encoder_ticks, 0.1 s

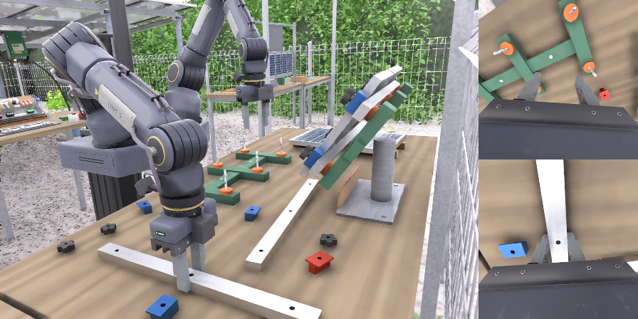R joints 36 62 19 50 -38 64 -12, 575 -485 16, 0 0 -100, 1 100 0, 30. L joints -15 29 4 114 -29 47 11, 395 112 147, 0 0 -100, 50 87 0, 60. Torso joints 578. Base. Camera 910 -874 362, -49 82 -29, 87 50 -5
2462,2754,2261,2619,1612,2777,1908,30,1878,2376,2096,3348,1717,2585,2168,60,578,0,0,2048

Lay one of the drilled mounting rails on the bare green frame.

2458,2733,2263,2629,1618,2790,1908,1,1898,2357,2093,3373,1711,2574,2140,80,578,0,0,2048
